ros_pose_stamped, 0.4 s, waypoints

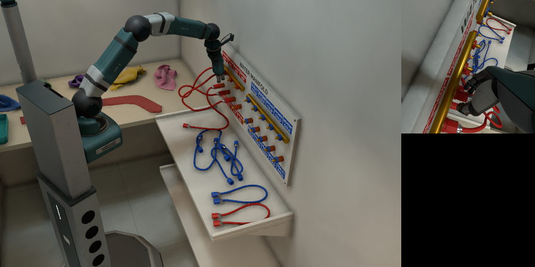R 713 -97 1117, 58 38 -72, -48 -56 -68, 35, tips 14 22 125, 21 72 126, 4 72 126. Base. Camera -600 -1247 2046, 58 56 -59, 70 -72 0
pose: {position: {x: 0.7134, y: -0.0972, z: 1.1169}, orientation: {x: -0.857, y: 0.354, z: -0.210, w: 0.309}}
gripper: {position: 0.0355}
thumb: {thumb_x: 0.0142, thumb_y: 0.0216, thumb_z: 0.1249}
index: {index_x: 0.0213, index_y: 0.0723, index_z: 0.1257}
middle: {middle_x: 0.0038, middle_y: 0.0718, middle_z: 0.1256}
base: {forward: 0.0000, left: 0.0000, turn_left: 0.000}

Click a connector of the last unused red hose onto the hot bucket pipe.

pose: {position: {x: 0.6842, y: -0.1174, z: 1.1226}, orientation: {x: -0.865, y: 0.341, z: -0.207, w: 0.304}}
gripper: {position: 0.0346}
thumb: {thumb_x: 0.0145, thumb_y: 0.0218, thumb_z: 0.1249}
index: {index_x: 0.0213, index_y: 0.0721, index_z: 0.1257}
middle: {middle_x: 0.0038, middle_y: 0.0714, middle_z: 0.1255}
